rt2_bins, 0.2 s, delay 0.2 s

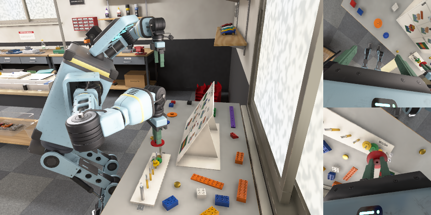R 328 -411 128, 1 1 -100, -18 98 0, 18. L 472 35 356, 0 0 -100, 0 -100 0, 110. Base. Camera 145 -1200 638, 23 88 -41, 96 -28 -5

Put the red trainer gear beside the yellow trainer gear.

0 117 110 120 127 127 135 234 128 128 128 128 128 128 0 128 128 128
